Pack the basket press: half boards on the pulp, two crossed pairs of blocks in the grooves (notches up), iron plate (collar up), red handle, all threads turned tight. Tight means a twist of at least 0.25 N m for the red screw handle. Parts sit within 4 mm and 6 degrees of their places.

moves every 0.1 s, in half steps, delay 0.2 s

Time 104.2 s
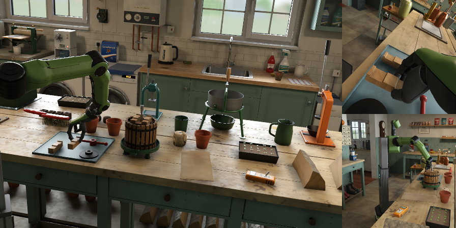C519 R398675637496598482401499517021t515529624i524565625m507565625r490542556e427572600

R500456496502500498500e500454500
R500470496t502515496i499493498m499492497e500464500
hold
hold
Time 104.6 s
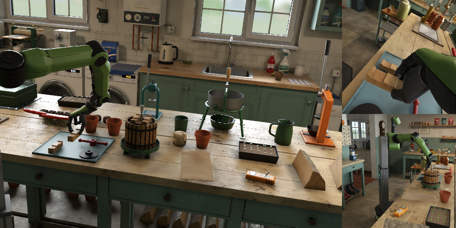C519 R398664637496598482402499517021t515529624i524565625m507565625r490543556e427562600

Rt501515496
hold
hold
R519492517498510498500
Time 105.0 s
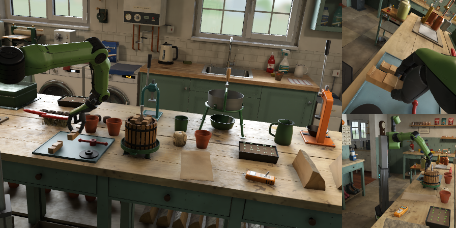C519 R398663637497598482402500518021t515529624i524565625m506565625r490543556e427559600

R545484537496524494500
R574474559495540492500
R593464571495550490500
R606456577497556488500
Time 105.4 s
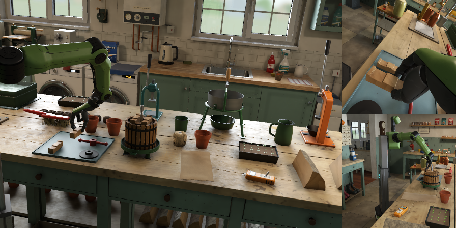C519 R402661640497598481403502525021t515529624i524565625m506565625r490543556e427560600

R608452574501558488500
R609450570503560488500
R611448564505562488500
R614446558507562489500
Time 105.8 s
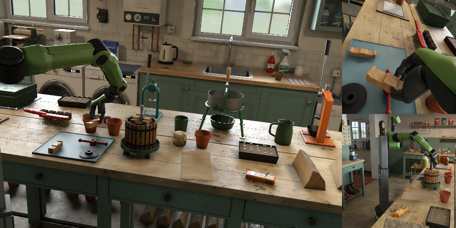C519 R420654653497598480417509555021t515529624i524565625m506565625r490543556e429561598

R614448550509564491500
R613452540511564491500
R610460528512562493500
R607466514512562497500
